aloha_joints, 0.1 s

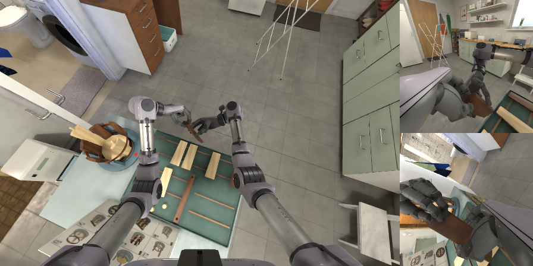R joints 32 -8 59 61 -99 26, 485 29 178, -71 70 -3, 59 56 -58, 43, tips 15 18 124, 23 76 126, 5 76 125, -12 43 56, -28 40 51. L joints 24 -5 97 47 -102 -12, 506 65 235, -38 -45 -81, -72 69 -5, 9, tips 15 -35 123, 22 -59 125, 5 -59 125, -12 -43 56, -28 -40 51. Torso joints 569. Base. Head 0 69. Camera 216 0 856, 36 0 -93, 0 -100 0
[0.421, -0.087, 1.687, 0.823, -1.784, -0.214, 0.10, 0.015, -0.035, 0.123, 0.022, -0.059, 0.125, 0.005, -0.059, 0.125, -0.012, -0.043, 0.056, -0.028, -0.040, 0.051, 0.553, -0.138, 1.026, 1.066, -1.723, 0.447, 0.45, 0.015, 0.018, 0.124, 0.023, 0.076, 0.126, 0.005, 0.076, 0.125, -0.012, 0.043, 0.056, -0.028, 0.040, 0.051, 0.569, 0.000, 0.000, 0.000, 0.002, 1.200]

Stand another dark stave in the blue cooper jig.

[0.423, -0.087, 1.693, 0.824, -1.790, -0.208, 0.00, 0.018, -0.055, 0.115, 0.021, -0.050, 0.121, 0.005, -0.049, 0.121, -0.012, -0.042, 0.056, -0.027, -0.040, 0.051, 0.549, -0.139, 1.043, 1.067, -1.728, 0.459, 0.44, 0.015, 0.017, 0.124, 0.023, 0.077, 0.126, 0.005, 0.077, 0.125, -0.012, 0.043, 0.056, -0.027, 0.040, 0.051, 0.569, 0.000, 0.000, 0.000, 0.002, 1.200]
